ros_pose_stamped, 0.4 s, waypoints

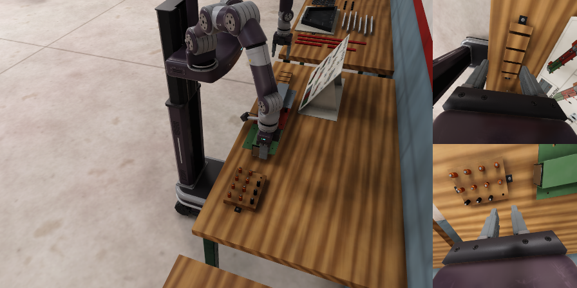R 407 -444 1044, 0 1 -100, 0 100 1, 29. L 295 339 1033, -1 0 -100, 100 0 -1, 68. Base. Camera 553 -1271 1855, -28 68 -68, 93 36 -2
right_pose: {position: {x: 0.4069, y: -0.4435, z: 1.0441}, orientation: {x: -0.002, y: -1.000, z: -0.006, w: 0.000}}
right_gripper: {position: 0.0288}
left_pose: {position: {x: 0.2948, y: 0.3393, z: 1.0335}, orientation: {x: -0.708, y: -0.706, z: 0.002, w: 0.002}}
left_gripper: {position: 0.0678}
base: {forward: 0.0000, left: 0.0000, turn_left: 0.000}

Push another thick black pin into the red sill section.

right_pose: {position: {x: 0.4051, y: -0.4918, z: 0.9889}, orientation: {x: -0.002, y: -1.000, z: -0.001, w: 0.001}}
left_pose: {position: {x: 0.2948, y: 0.3388, z: 1.0337}, orientation: {x: -0.708, y: -0.706, z: 0.001, w: 0.002}}
